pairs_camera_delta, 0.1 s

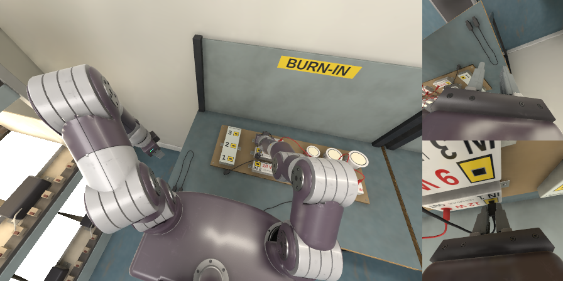R 303 -21 984, 19 -21 96, -97 -22 14, 18. L -229 48 716, 16 42 90, -65 -64 41, 36. Base. Camera 892, 0 -54 -84

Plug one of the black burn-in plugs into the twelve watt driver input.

R: position x=+0 y=+5 z=+5 rotation rx=-0.7 ry=-0.2 rz=+0.1 grip=-18 | L: position x=+0 y=+0 z=+0 | base forward=+0 left=+0 turn_left=+0.0
